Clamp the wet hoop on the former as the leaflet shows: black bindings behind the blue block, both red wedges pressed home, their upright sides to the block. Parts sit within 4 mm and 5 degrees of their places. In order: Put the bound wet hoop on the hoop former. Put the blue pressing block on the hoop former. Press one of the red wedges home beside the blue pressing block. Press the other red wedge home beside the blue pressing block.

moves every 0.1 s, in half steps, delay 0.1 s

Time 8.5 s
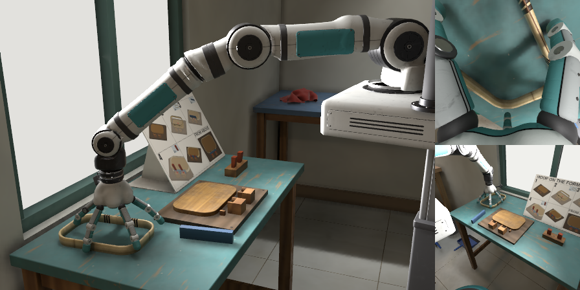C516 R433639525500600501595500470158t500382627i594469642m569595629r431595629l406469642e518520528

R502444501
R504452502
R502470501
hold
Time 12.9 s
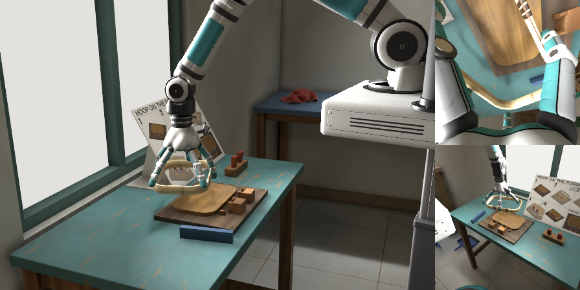C516 R476614562499600500486499401158t500382627i583475647m569595629r431595629l417475647e536470548

R549550538501530498500
R523550517500512500500
R508532506500504500500
R504508502
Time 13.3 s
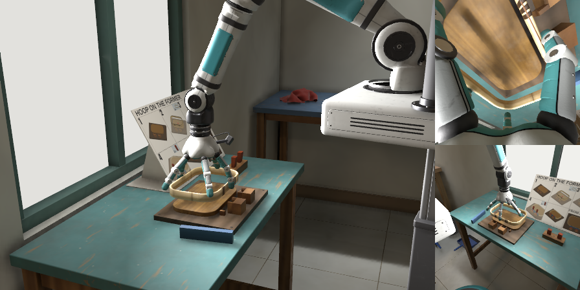C516 R487624571500600499461499408158t500382627i583475647m569595629r431595629l417475647e536473555

R502496501502500501500
hold
hold
hold
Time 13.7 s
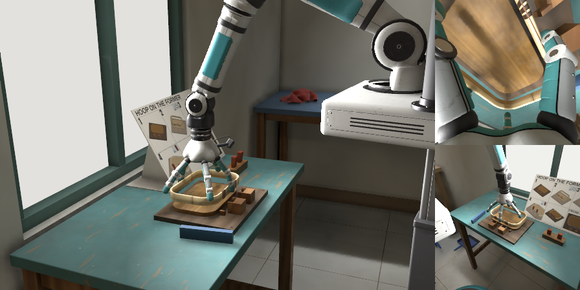C516 R487626571500600500461500408158t500382627i583475647m569595629r431595629l417475647e535474555

hold
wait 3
R502510501
R499520502500498500500
R501524503
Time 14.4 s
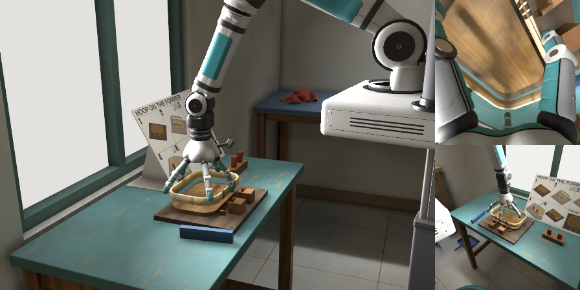C516 R487626571500600500461500408158t500382627i583475647m569595629r431595629l417475647e535475555

R502522501
R503520499
R503518499
R504514502
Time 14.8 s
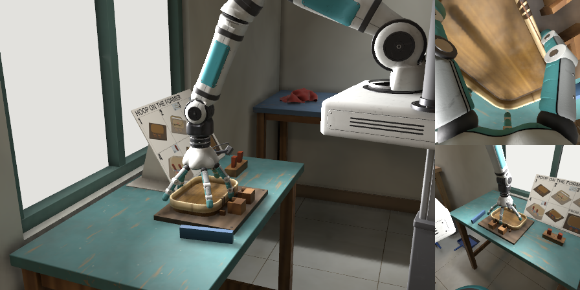C516 R486632571500600500461500408158t500382627i583475647m569595629r431595629l417475647e532479556

R504512502
hold
hold
hold
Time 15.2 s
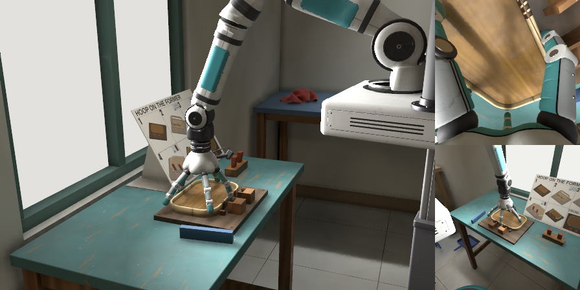C516 R487635571500600500461500408158t500382627i583475647m569595629r431595629l417475647e532481557

Ri508497497l492497497
Ri515495493l485495493
Ri516495492l484495492
Ri512496493l488496493
Ri502498499l498498499
